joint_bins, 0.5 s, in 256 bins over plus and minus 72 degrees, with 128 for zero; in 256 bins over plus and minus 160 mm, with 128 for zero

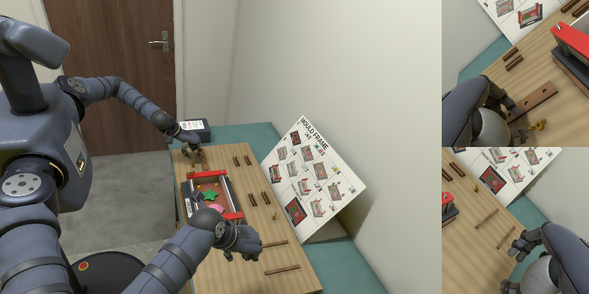R joints 79 74 -80 118 65 -60 38, 515 -305 185, 0 0 -100, 98 20 0, 33, tips 15 23 124, 24 71 125, 6 71 126, -10 40 66, -21 39 59. L joints 44 64 -65 126 24 -66 68, 488 242 71, 11 0 -99, -99 1 -11, 9, tips 15 -30 124, 15 -64 126, 6 -43 74, -10 -40 66, -22 -39 60. Torso joints 708. Base. Camera 328 -667 847, 23 75 -62, 97 -24 7

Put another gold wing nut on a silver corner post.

128 128 128 128 128 128 128 89 128 128 128 128 128 128 128 128 128 128 128 128 128 128 128 122 126 126 122 119 134 131 22 128 128 128 128 128 128 128 128 128 128 128 128 128 128 128 128 128 128 128
